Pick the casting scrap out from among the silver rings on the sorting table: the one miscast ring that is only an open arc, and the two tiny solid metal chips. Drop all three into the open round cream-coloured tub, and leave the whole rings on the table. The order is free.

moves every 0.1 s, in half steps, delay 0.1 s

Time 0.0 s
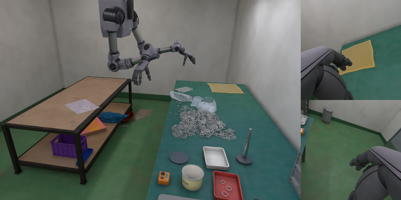C522 R492597577514599492436502423096t515488623i526605624m505606625r484606622l460602603e435582634 L599605754513599492404510473096t515512623i526395624m505394625r484394622l460398603e489574751

hold
Lm500502500
Lm500519499r501511501l500502501
Lm500544485r504542494l505524507
Lm500554462r505563467l511553495
Li500501500m500540457r503549448l512559467
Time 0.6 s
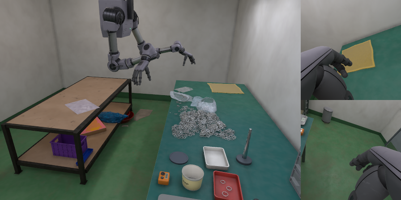C522 R492597577514599492436502423096t515488623i526605624m505606625r484606622l460602603e435582634 L599605754513599492404510473080t515512623i526395624m505440608r488439613l466427609e489574751

Lm500516470r501520458l507537454
Lm500504488r500503480l501509467
Li500499500m500501494r500501493l499498485
Lm500500495r500500495l500499494
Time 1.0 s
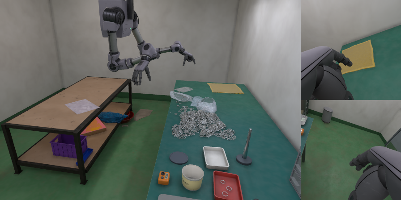C522 R492597577514599492436502423096t515488623i526605624m505606625r484606622l460602603e435582634 L599605754513599493404510473072t515512623i526395624m505457577r489461569l473462562e489574751

B500497495
B499490483
B497480466
B496471451
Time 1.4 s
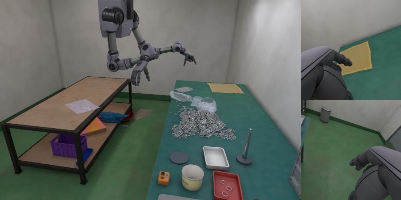C522 R484597569513599491431502427096t515488623i526605624m505606625r484606622l460602603e432582630 L603605738512599492403510480072t515512623i526395625m505456574r489460566l473463560e492574744

B495463439
B494459432
B493457428
B493460432
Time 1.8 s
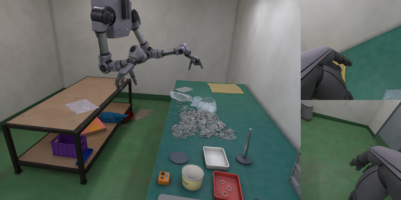C522 R460597548512599488420502440096t515488623i526605624m505606625r484606622l460602603e418582617 L606605694510599490401510497072t515512623i526395625m505456574r489460566l473463560e498574717

B494464438
B496470449
B497479464
B499490482
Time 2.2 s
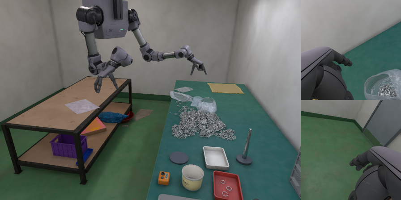C522 R434597533510599487411502454096t515488623i526605624m505606625r484606622l460602603e404582608 L601605654509599488401510513072t515512623i526395625m505456574r489460566l473463560e499574695

hold
hold
hold
hold
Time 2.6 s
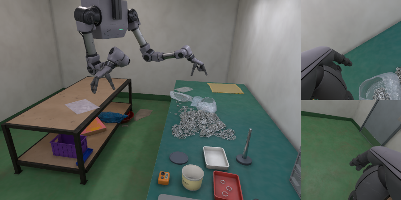C522 R434597534509599487411502454096t515488623i526605624m505606625r484606622l460602603e404582608 L602605654509599488401510513072t515512623i526395625m505456574r489460566l473463560e499574694

hold
hold
R502502498500496498500 L495504497500504498500t500498501i500502501
R501504496498494498500 L490508494501508494500t500495501i499505501
R502508491497490497500 L482516492502512489500t500492501i499508501
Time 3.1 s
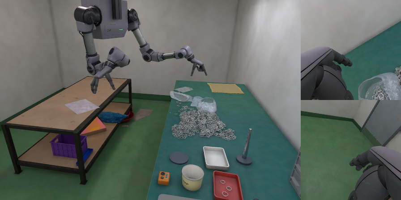C522 R435598533510599486412503452096t515488623i526605624m505606625r484606622l460602603e403582608 L601606653510599488402512516069t515511623i526398625m505456574r489460566l473463560e498575695

R504510489497486495500 L477520489501516484500t500490501i499510500
R505512485494480493500 L470526484502522479500t500489501i499510500
R507514484492478493500 L463532481502524479500i499510495
R509516484492476491500 L459534482501524477500i499510491
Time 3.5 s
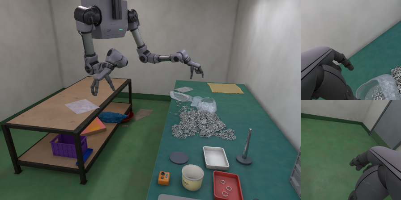C522 R436600530516597485419504441096t515488623i526605624m505606625r484606622l460602603e398581609 L595611650522597487408525530048t515497626i524412625m505456574r489460566l473463560e489578697

R513518485492476491500 L459534480501526475500t500498496i500509487
R515520486492474491500 L453536480501526475500t500494492i500509489
R518520488492474491500 L453538480501524477500t500491488i499509493
R524524489494476489500 L446544477501524475500t500491486i499510497
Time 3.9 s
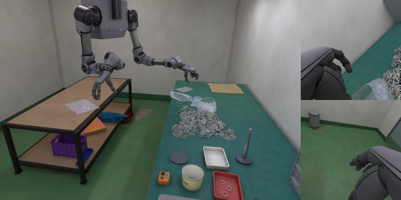C522 R440604527525595483432505427096t515488623i526605624m505606625r484606622l460602603e391581611 L587618646536592483421539546035t515490618i523425610m505456574r489460566l473463560e477581699

R533530491493478487500 L441548474501524475500t500491491i499510500
R545536490493482485500 L434554469504522481500t500490495i500505500
R555546488492484481500 L429560466508522488500t500490499i500505500
R560550483491492479500 L429562464512522499500t500490500
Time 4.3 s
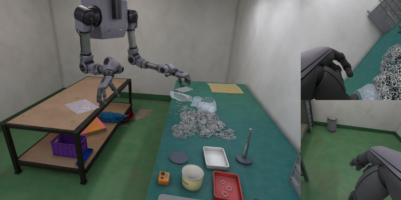C522 R449612525537591483444507417096t515488623i526605624m505606625r484606622l460602603e389580612 L573629639545587480436548560018t515478608i523434610m505456574r489460566l473463560e464582696

R559550481493498479500 L437558465517522511500t500498499i499505498r500500499l500500499
R562550483493502477500 L446554469518522517500t500504500i500501500r500501500
R559552481494506475500 L451552472517522521500t500502500r500500501
R560552483496506474500 L456548477515522523500t500497500r500500501
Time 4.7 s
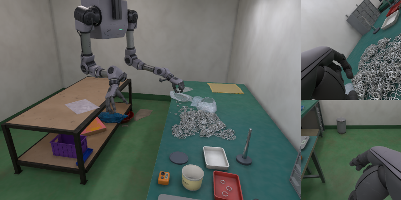C522 R462622521551583478445513417096t515488623i526605624m505606625r484606622l460602603e393581609 L560641633534593484442534574015t515477608i522437609m505456574r489460566l473463559e461583691

R560550483499506476500 L462544477515522523500
R559552481501504475500 L467546479515524521500t500498499i500502499r500500499
R557550479501504477500 L467548481515524521500t501492497i499509496m500500498r500500497l500500499
R553548480502506481500 L468548482515524521500t500499500i500499500m500501500r500500499l500500501
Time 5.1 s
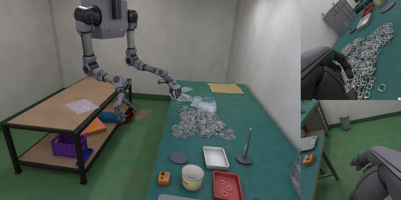C522 R475633517564573476445522419096t515488623i526605624m505606625r484606622l460602603e399582603 L552652629516598491452516586008t516471607i522440608m505456573r489460565l473463559e465583686

R546540484504510483500 L474544483514522519500t499499501m500500501r500500501l500500501
R536534488505510487500 L479540488512518518500t499502502
R527528490504508489500 L481534490509516514500
R517518494503506493500 L489522494506512511500
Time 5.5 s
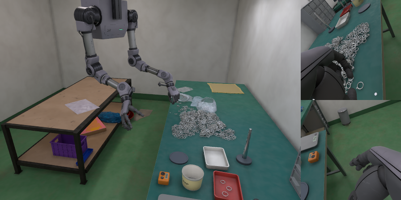C522 R484640514570567474443530424096t515488623i526605624m505606625r484606622l460602603e406583598 L546660626503600498464503593010t515471609i522436609m505456574r489460566l473463560e470583681

R509512496501506496500 L491514496504508507500
L498506498
L498504500
hold
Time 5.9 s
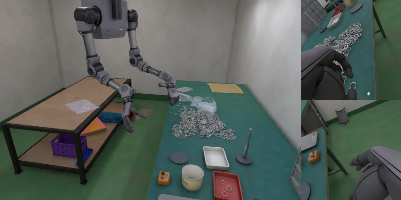C522 R485642513570565472441532425096t515488623i526605624m505606625r484606622l460602603e407583597 L545662625500600500467500594010t515471609i522436609m505456574r489460566l473463560e472582680

hold
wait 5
L497508503500496500500
L491516506500490500500
L485528507502484500500
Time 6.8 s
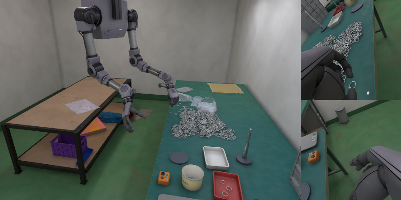C522 R485642513570565473441532425096t515488623i526605624m505606625r484606622l460602603e407583597 L545664626500600500464500593010t515471609i522436609m505456574r489460566l473463560e471583680

L481538508502478500500
R500500500 L483540506500480500500
L489534506500486500500
L497524503
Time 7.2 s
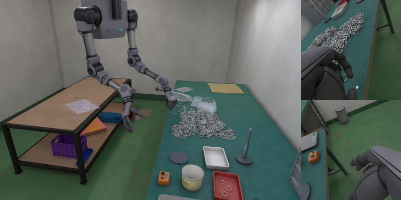C522 R485642513570565473441532425096t515488623i526605624m505606625r484606622l460602603e407583597 L541672628500600500451500587010t515471609i522436609m505456574r489460566l473463560e468583678

L500514500500498500500
L500508500
hold
hold
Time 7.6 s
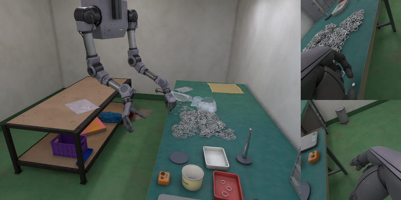C522 R485642513570565473441532425096t515488623i526605624m505606625r484606622l460602603e407583597 L541674628500600500451500587010t515471609i522436609m505456574r489460566l473463560e469583678

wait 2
L498504498
L497506497
L499508496
L503508495500500498500
